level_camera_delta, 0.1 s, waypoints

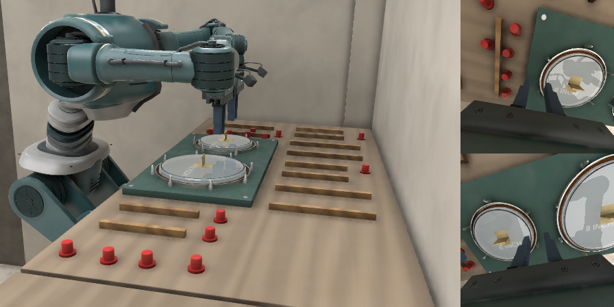R -21 284 1253, 0 100 -1, -21 -1 -98, 28. L 15 285 1435, 1 100 0, -20 0 -98, 29. Base. Camera 372, 1 27 96, 100 -3 0

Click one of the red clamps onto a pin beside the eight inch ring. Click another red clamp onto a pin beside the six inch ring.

R500501501501500500501 L500501500499500500500 B513528500
